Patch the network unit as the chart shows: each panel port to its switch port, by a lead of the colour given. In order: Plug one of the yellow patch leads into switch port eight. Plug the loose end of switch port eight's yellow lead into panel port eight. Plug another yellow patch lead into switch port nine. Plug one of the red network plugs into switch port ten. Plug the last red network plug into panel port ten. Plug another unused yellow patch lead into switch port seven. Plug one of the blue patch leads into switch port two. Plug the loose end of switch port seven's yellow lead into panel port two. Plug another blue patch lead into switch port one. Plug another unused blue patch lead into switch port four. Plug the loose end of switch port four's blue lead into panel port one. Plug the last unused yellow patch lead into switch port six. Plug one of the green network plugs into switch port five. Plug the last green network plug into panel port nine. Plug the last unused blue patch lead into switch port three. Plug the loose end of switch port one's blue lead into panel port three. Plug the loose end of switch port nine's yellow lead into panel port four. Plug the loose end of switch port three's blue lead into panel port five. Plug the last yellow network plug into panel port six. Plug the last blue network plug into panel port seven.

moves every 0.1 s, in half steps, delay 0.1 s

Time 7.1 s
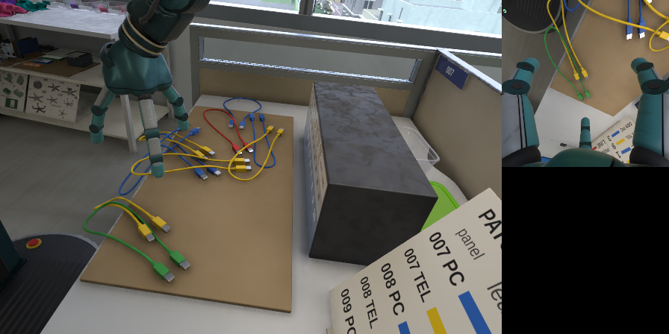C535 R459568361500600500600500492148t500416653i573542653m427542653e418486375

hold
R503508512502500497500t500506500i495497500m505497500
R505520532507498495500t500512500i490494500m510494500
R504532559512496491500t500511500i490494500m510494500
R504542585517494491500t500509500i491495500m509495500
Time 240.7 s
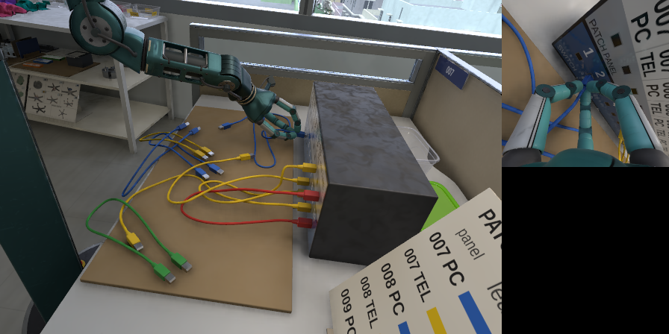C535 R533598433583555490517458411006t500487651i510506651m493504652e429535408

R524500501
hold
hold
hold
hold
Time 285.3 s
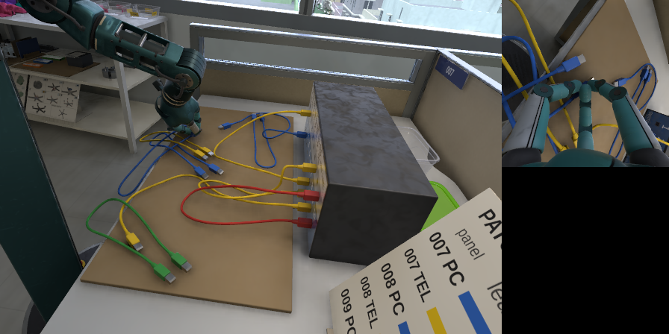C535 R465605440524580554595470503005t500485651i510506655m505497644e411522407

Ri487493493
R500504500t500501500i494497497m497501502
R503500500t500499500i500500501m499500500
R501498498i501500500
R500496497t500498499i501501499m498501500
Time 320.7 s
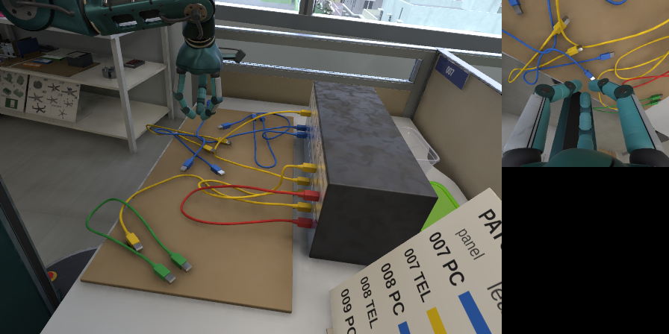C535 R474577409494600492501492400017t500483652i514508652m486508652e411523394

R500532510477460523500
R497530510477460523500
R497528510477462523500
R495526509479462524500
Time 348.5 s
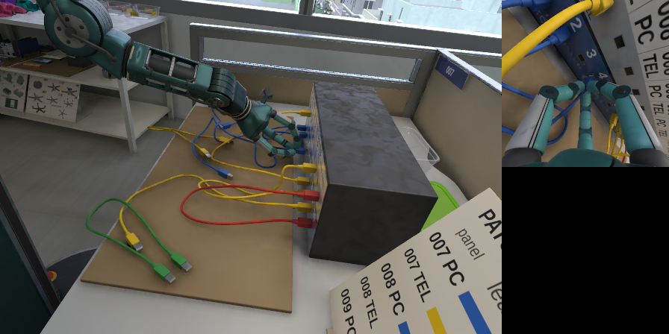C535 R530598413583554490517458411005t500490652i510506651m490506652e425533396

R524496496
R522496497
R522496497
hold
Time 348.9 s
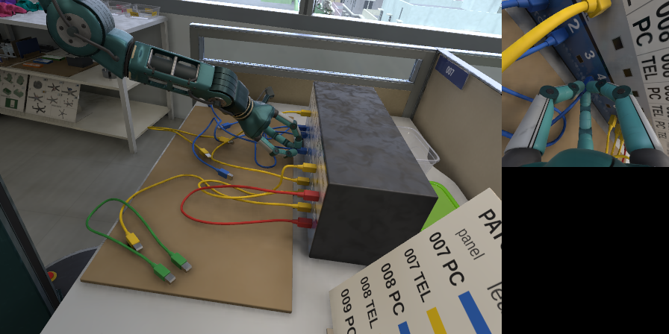C535 R531598413583555490517458411005t500490652i509505651m490506652e427533396

hold
hold
R508498499
R503500500
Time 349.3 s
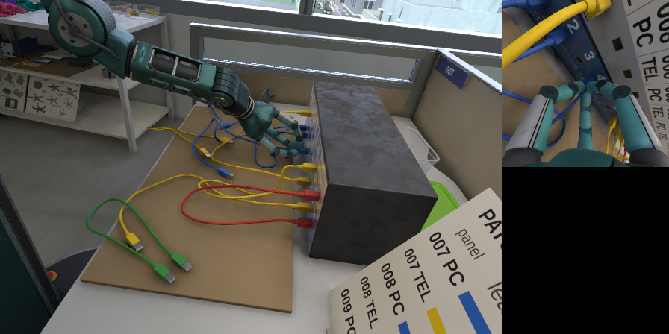C535 R531598413583555490517458411005t500490652i509505650m490506652e427533396

R500500500
R498500499m517490489
Rt500509495i490494494m512493492
Rt500500498i499499499m502499497
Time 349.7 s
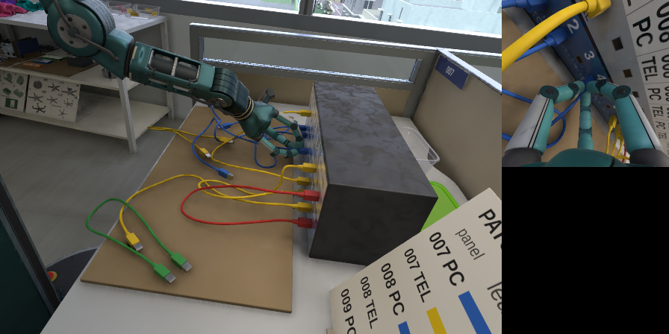C535 R531598413584554490517458411005t500490652i509505651m490506652e426533396

Rt500493500i506503502m495503500
Rt500493501i507504502m494503501
R499500502t500494501i507504502m494503501
R499500502t500498500i503502501m498501501
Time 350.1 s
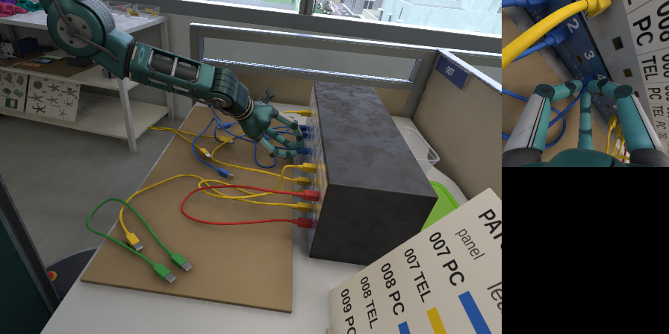C535 R531598413583554490517458411014t500484652i513507652m487508652e426533396

R497500500
R494498501t500498500i502501500m498501500
R486490502
R476478504
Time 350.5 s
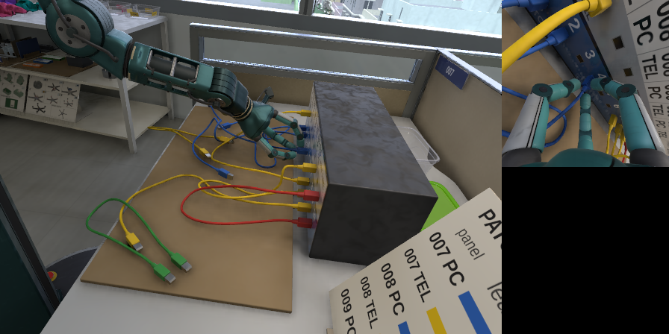C535 R530598413583554490517458411021t500482652i516509653m484509653e425533396

R469460504
R469446504
R478450503
R488466503
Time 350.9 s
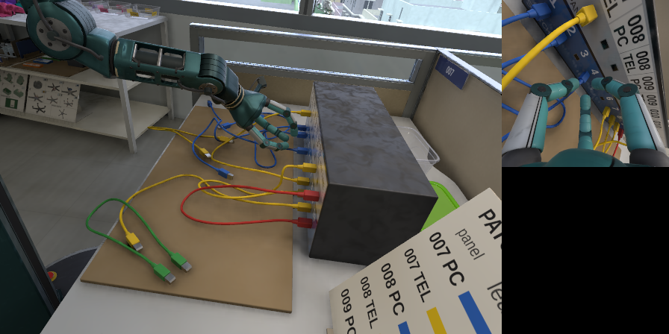C535 R525590414583554490517458411024t500480653i518510653m482510652e416535395

R496482502
R500492500
hold
hold
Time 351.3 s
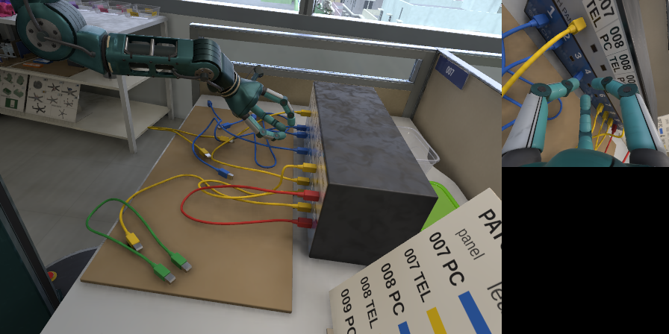C535 R523585414583554490517458411024t500480653i518510653m482510652e413535395

hold
R479502494502506504500
R459504488505514509500
R434506481508522516500
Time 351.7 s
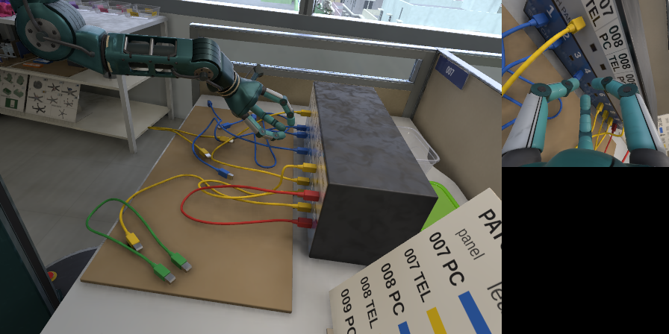C535 R521586414583555489516459410024t500480653i518510653m482510652e412535395

R415508476510528520500
R406508474508530522500
R406508474508530522500
R409508474508532522500
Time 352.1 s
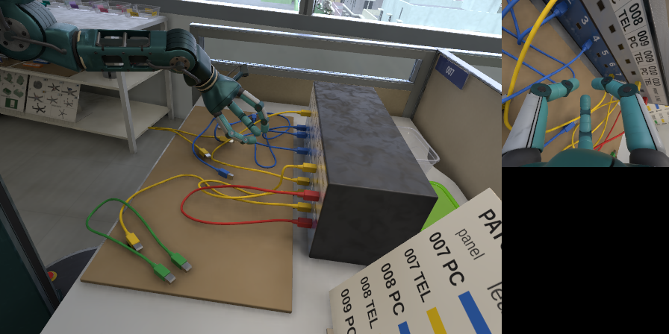C535 R504587408571567478504466406024t500480653i518510653m482510652e399535393

R412510476507530521500
R425510479506526518500
R444510484504520514500
R465508490503514510500
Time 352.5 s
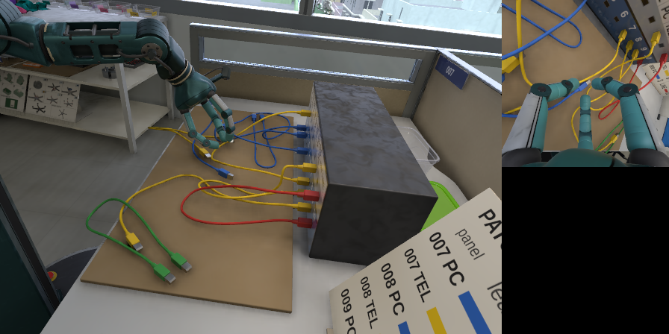C535 R485590403555578469489470405024t500480653i518510653m482510652e388534390

R481506495
hold
hold
hold
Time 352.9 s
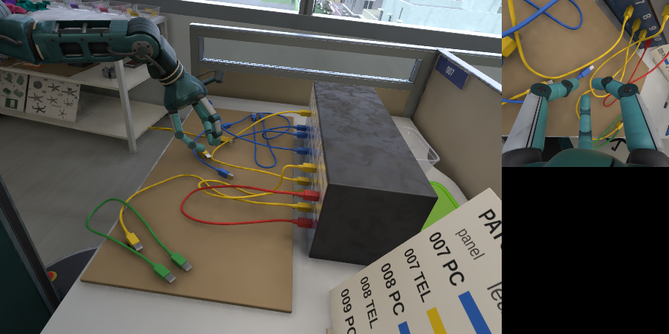C535 R480591401549580467484471406024t500480653i518510653m482510652e385533389

R500500500
R500500500500502500500t500501500i499499500m501500500
R500512503500504503500t500505500i495497500m504498500
R502528504502508504500t500505500
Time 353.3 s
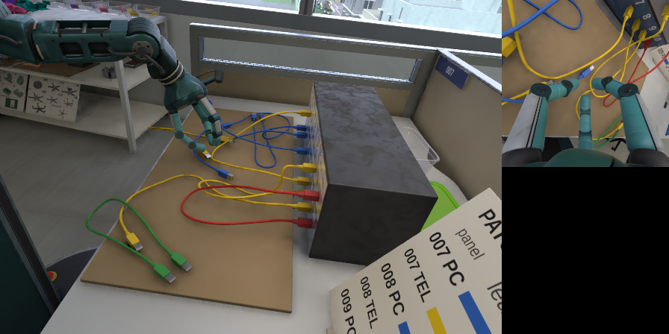C535 R480591401549580466483471406024t500480653i518510653m482510652e385533389

R507540498502508504500t500505500i495497500m504498500
R512546491t500505500i495497500m504498500
R512542491m504498500
R508532493t500502499i497498498m502499499
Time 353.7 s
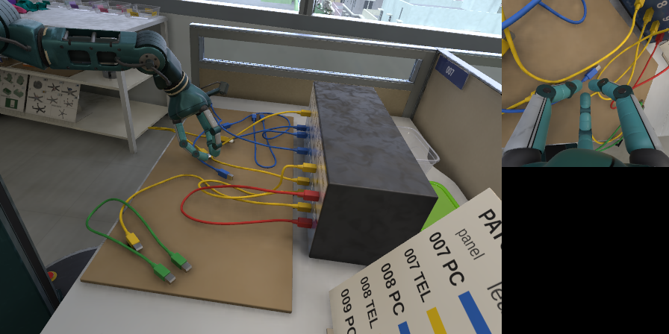C535 R481599401545582465480471406012t500486653i512507653m487508652e388534390

R504520498t500499499i500500498m500500499
Rt500495500i504503500m496502500
R500502500t500491501i508505501m494504501
Ri508505501m494504501
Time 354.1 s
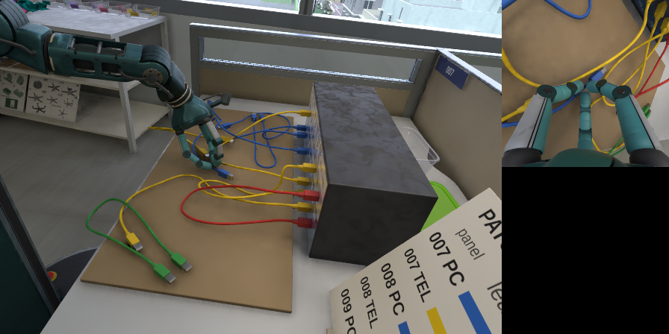C535 R482604400545582465480471406010t500487652i510506651m488507652e390534391

Rt500495500
hold
hold
hold
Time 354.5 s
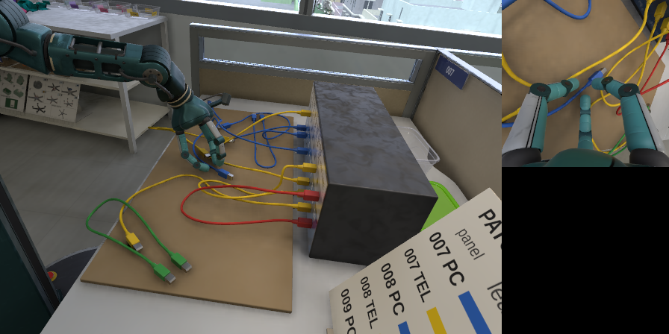C535 R482604400545582465480471406025t500479652i518510652m482510653e390534391

hold
hold
R502502497
R508504493
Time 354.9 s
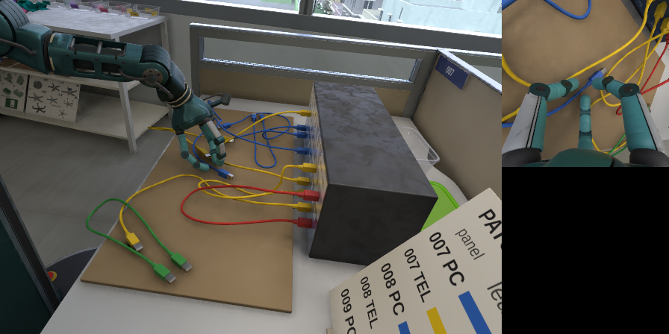C535 R482604400545582465480471406026t500479652i518511652m482511653e390534391

R513502490
R518502486
R522500485
R520500485
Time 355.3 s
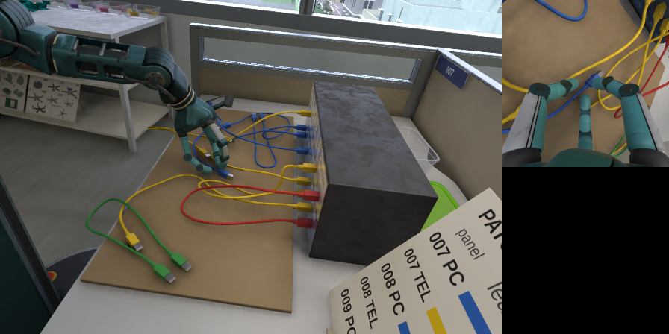C535 R485604398545582465480471406026t500479652i518511652m482511653e392534392

R514502488
R511504493
R507502495
R502502497t500499501
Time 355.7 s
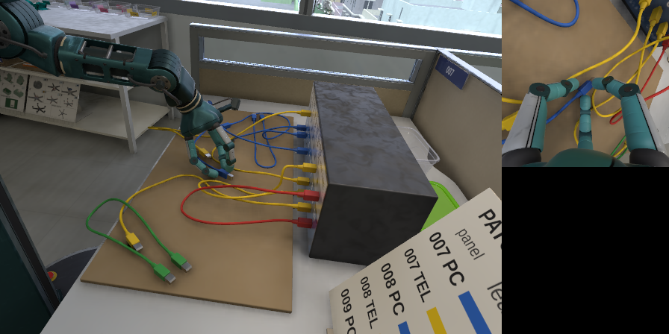C535 R488604396545582465480471406025t500480652i519511652m482511653e395535393

hold
Ri499500500m501499500
Rt500504501i496498500m505497500
hold
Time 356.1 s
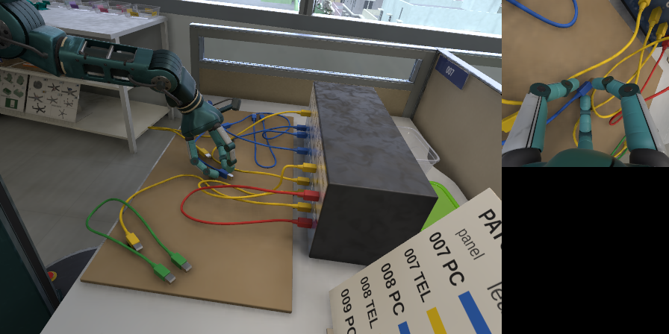C535 R489604395545582465480471406025t500480652i518511652m482510653e395535393

Rt500505500i496498500m505497500
Rt500506500i496497500m505497500
Rt500501500i496498500m501500500
Ri496497500
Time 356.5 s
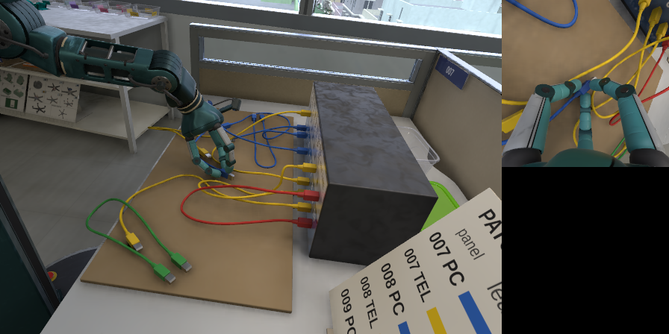C535 R489604395545582465480471406015t500485653i514508653m486508654e395535393

Rt500505498i496498498m507496497
Rt500509496i492495495m512493494
hold
Rt500509496i492496496m512493494
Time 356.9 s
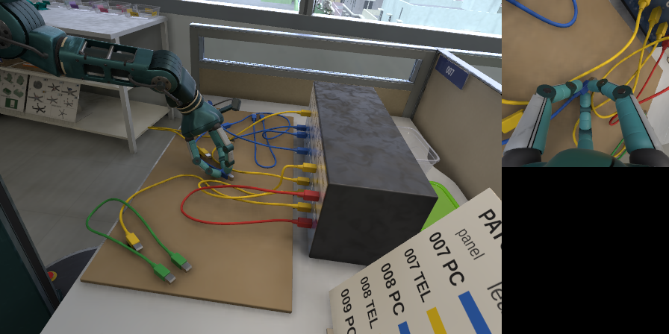C535 R489604395546582465480471406011t500486653i511506652m487508653e395535393

Rt500510496i493496496m513492493
Rt500510495i492495495m514492492
Rt500511495i491495495m515491492
Rt500512494i491495495m516491491
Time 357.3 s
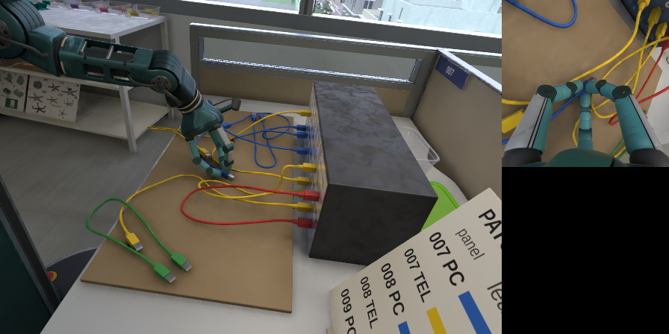C535 R489604395546582465480471406009t500486653i508505650m487507653e395535393

hold
R499498502
R496490502499500504500
R491486505493502509500
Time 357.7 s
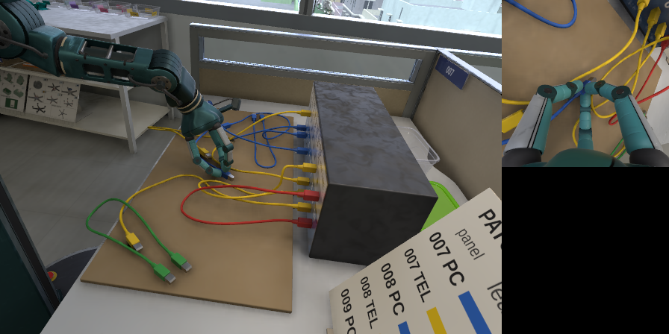C535 R489604395546582465480471406007t500487653i506504649m487507653e395535393

R487488510485502516500i495497497
R483492512480502522500t500509496i499499499m512493493
R479496514477502525500
R479498514477504525500
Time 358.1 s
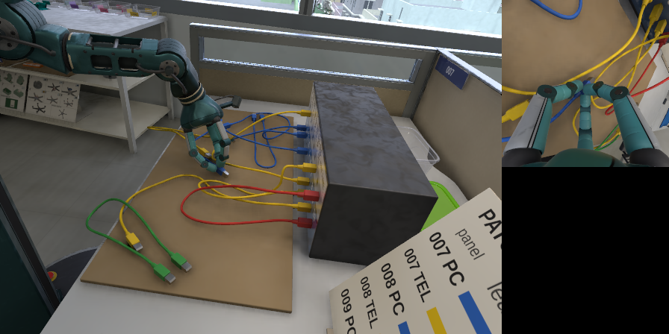C535 R485602397536582457483460410005t500487653i504502648m487507653e398535392

R479500514477504525500t500509496
R479502514477504525500
R482504514479502524500
R487504510481502521500
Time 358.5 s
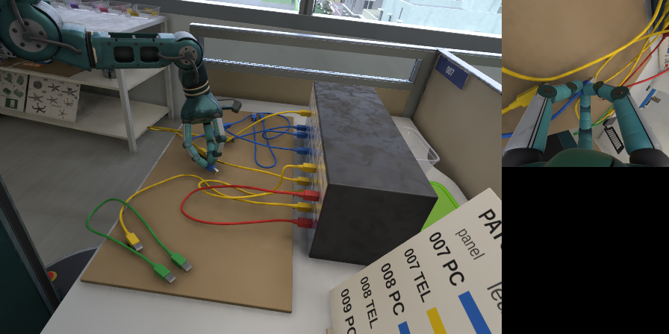C535 R480602399520579442490442419006t500486653i504503648m487507653e406536394

R492504507484502518500t500508496i499499500m511494494
R496504505490502513500t500504499i499500500m505497498
Rt500499500i501500500m499500500
hold
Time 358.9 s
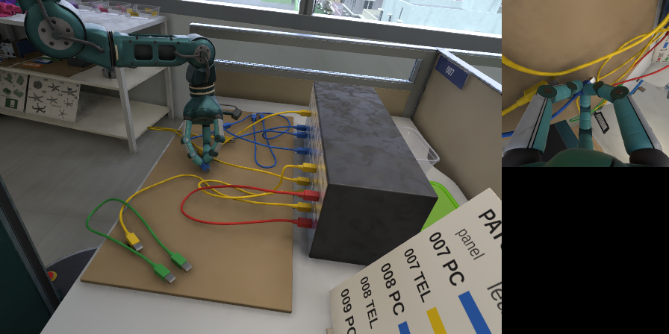C535 R478602400510573432497432427006t500486653i504502648m487508653e414535398

Rt500498499i502501500m499501499
Rt500498499i503502500m499501499
Rt500496500i504502501m497502500
Rt500490500i512507503m493504500
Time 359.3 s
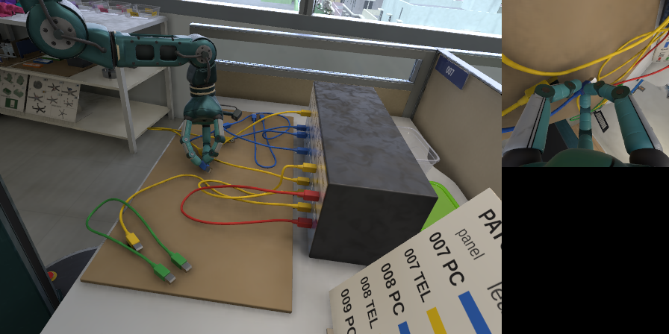C535 R478602400509573432497432427010t500484653i506503647m485509653e414535398

R500500500t500488500i512507504
Rt500488500i511506503
Rt500489501m498501499
Ri504502501
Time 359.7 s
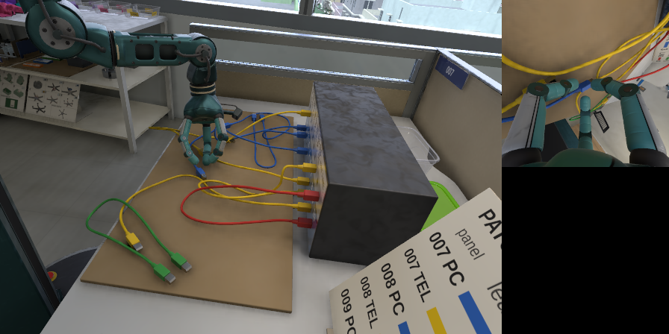C535 R478602400509573433497433426028t500478651i518510651m479512653e414535398

R499506502497500500500t500491502
R499498502t500491503
R499488502t500491502m501500500
R493482505505500494500t500501501i497498500m504498500
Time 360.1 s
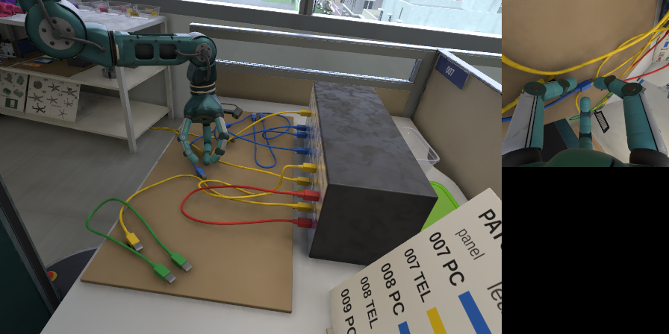C535 R478601400509573433496433426034t500474651i521512652m478513652e414535398

R487482507512498484500
R483484509517498478500
R481484511520498475500t500505500
R481484511520498475500t500505500
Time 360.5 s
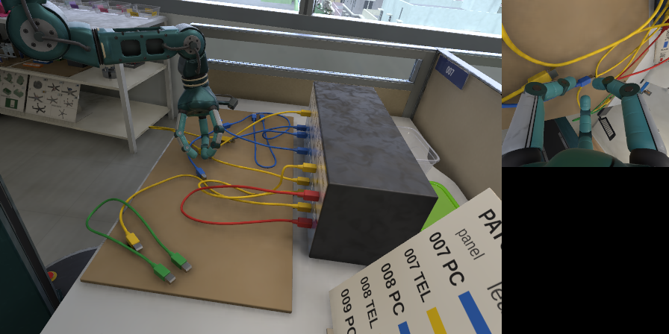C535 R476598402517577439491439421029t500474652i519511652m482511652e406536394

R483484512519498476500t500502499i497498499m503498499
R484484510519498476500t500501500i501500500m500500501
R484486510521498476500t500502499i498499499m502499499
R484488510519500479500t500507498i494497497m507496497
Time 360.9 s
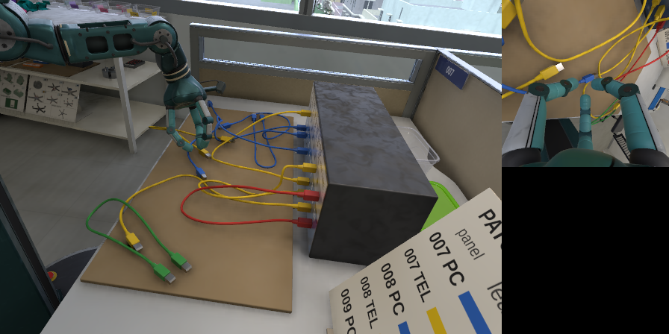C535 R473594405532581451483454413024t500478652i517510652m483510652e393534387

R491492505511500486500t500510496i489493495m512493494
R496496502t500498501i503502502m497502501
Ri506503503m493504503
Rt500494503
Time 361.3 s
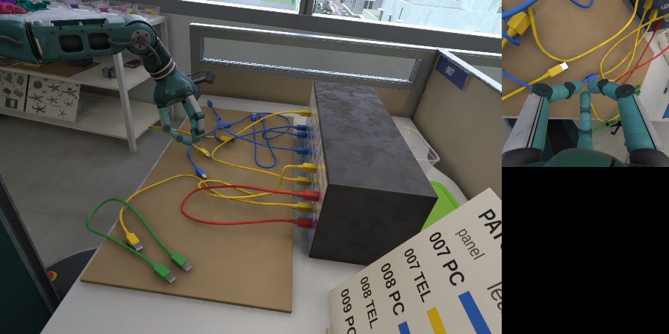C535 R470592406541582459479465409009t500485650i511506649m490506649e385532383

hold
hold
R500500500
hold
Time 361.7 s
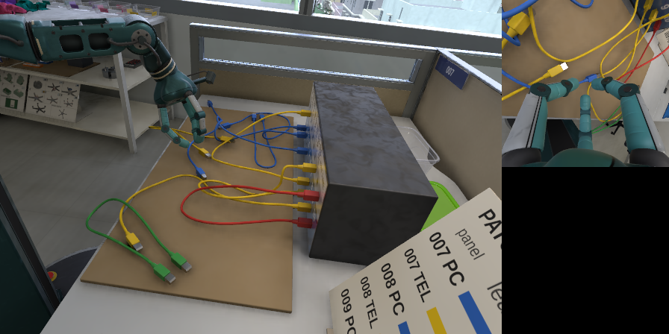C535 R470592406541582459479465409024t500479653i517510652m482510652e385532383

hold
hold
R502502497500502500500
R514508486500512497500
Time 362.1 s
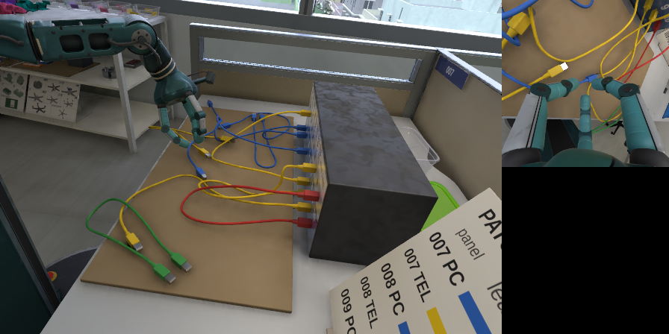C535 R471593406541582459479465409024t500479653i517510652m482510652e385532383

R525514474499524492500
R532516469499528489500
R532518466499530489500
R533518465499530489500
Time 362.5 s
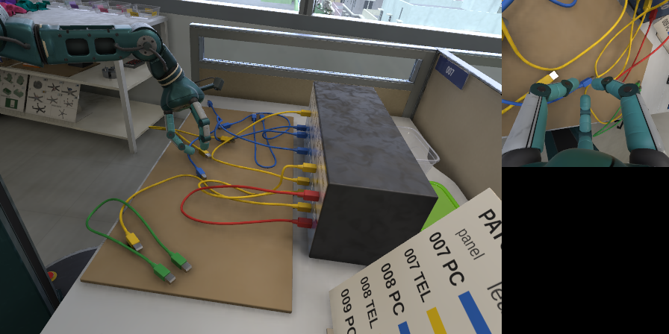C535 R475595402538580453464465413024t500479653i517510652m482510652e388533386

R530518468497528490500
R519518482498516493500
R507520495500506497500
R500516500
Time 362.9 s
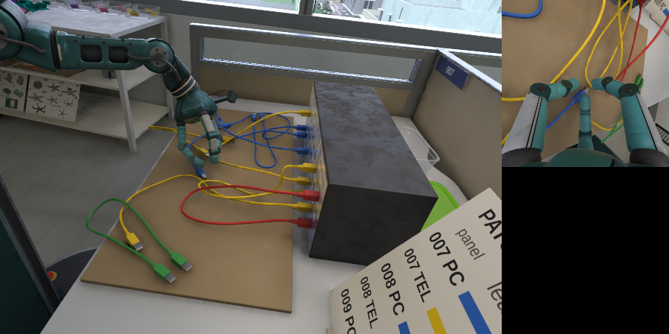C535 R481599395533577445447467422024t500479653i518510652m482510652e393534389

R500508500
R500504500
R502502501
R505502504
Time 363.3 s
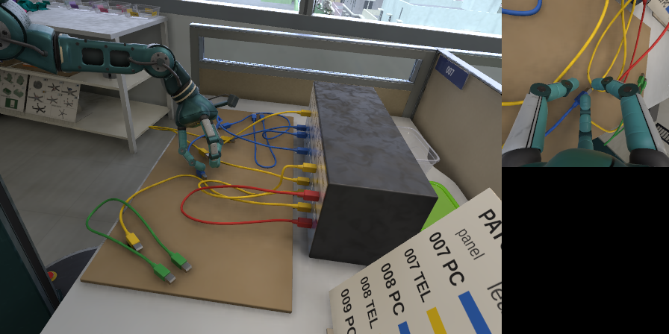C535 R481601395533577445446468422023t500479653i518510652m483510652e393535389

R508502503
R509502505
R509502505m498501502
R509504507
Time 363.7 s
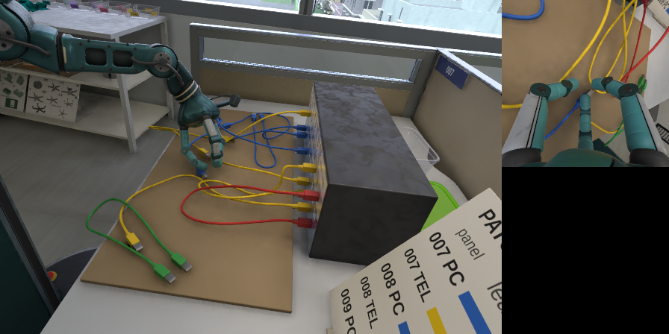C535 R482601396533577445446468422023t500479653i518510652m484510652e395535389

R509506507m497502502
R511506506
R511504506m498501500
R511504506
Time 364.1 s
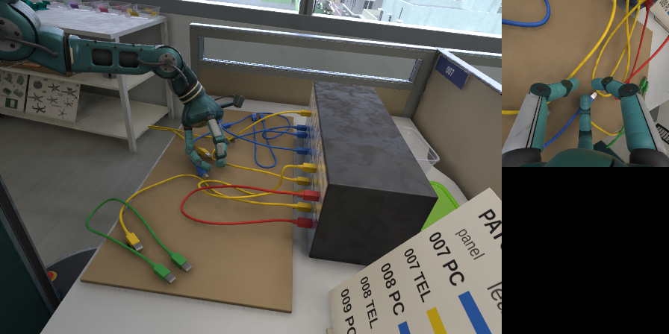C535 R484602397533577445446468422024t500479653i518510652m482510653e397535390

R512500507
R509488505
R500480503m501500500
R481476511
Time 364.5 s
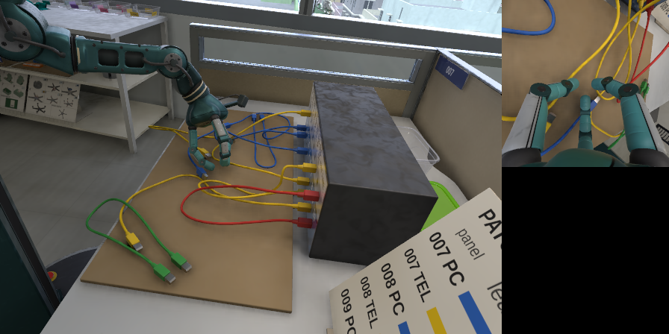C535 R487602399533577445446468422025t500479653i518510652m481511653e399535391

R464476520
R457476522
R454478522
R456478524
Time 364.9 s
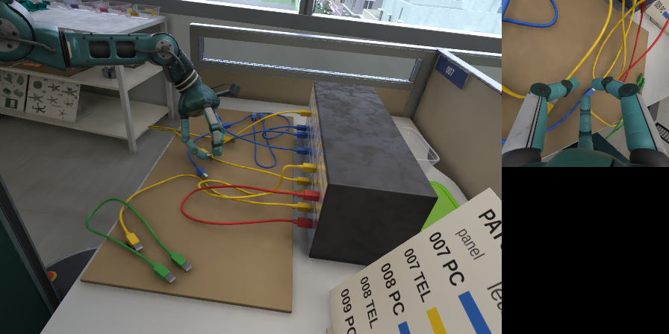C535 R480596402534577445446468422025t500479653i518510652m482511653e395535388

R460478522
R476482514
R491490505
hold
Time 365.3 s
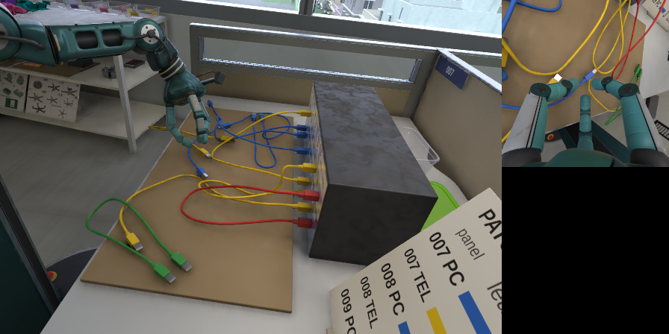C535 R472592406534577445446468422025t500479653i518510652m482510653e392534383

hold
hold
hold
R506506482
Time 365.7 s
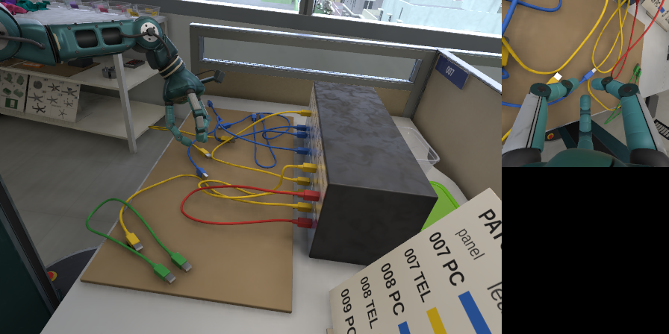C535 R472591406533577445446468422025t500479653i518510652m482510653e392534383

R514514466
R515520458
R515520458
R515518458
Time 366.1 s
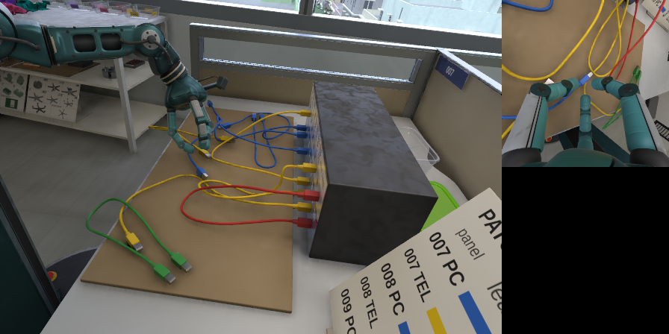C535 R475594401533577445446468422025t500479653i518510652m482510653e390534385

R514520463
R506522477
R500524490
R498520499
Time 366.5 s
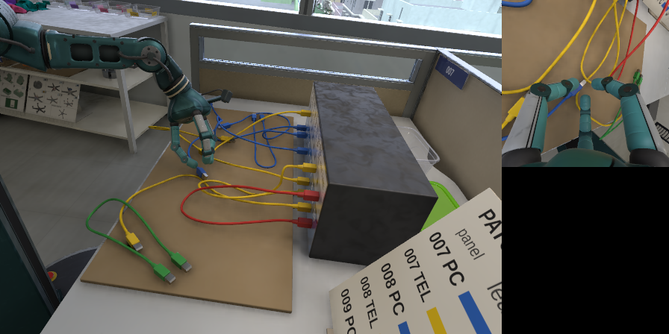C535 R477598393533577445446468422025t500479653i518510652m482510653e389534387

R502512501
R506504505
R509500505
R511500506
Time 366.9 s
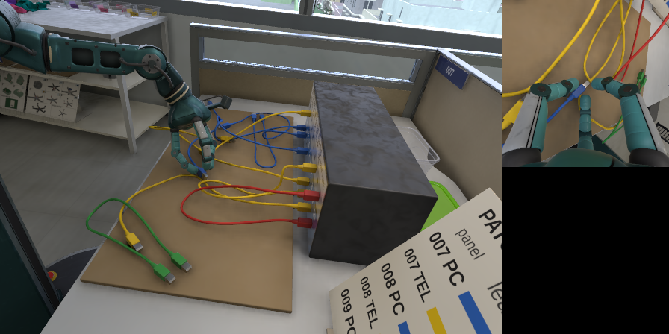C535 R478601393533577445446468422025t500479653i518510652m482510653e390534388

R511500506
R509498507
R509498507
R512498507
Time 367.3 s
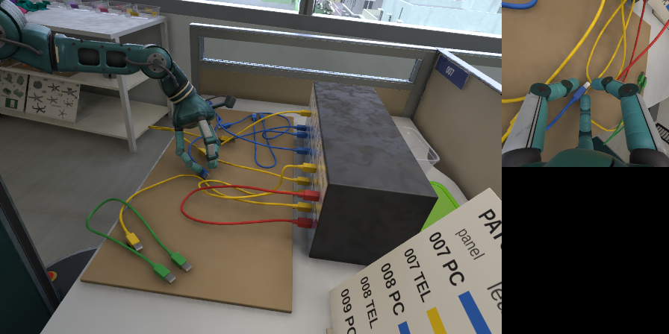C535 R480601395533577445446468422025t500479653i518510652m482511653e392534388

R512498507m501500500
R511500506
R508500506m500500499
R505500504m500500499
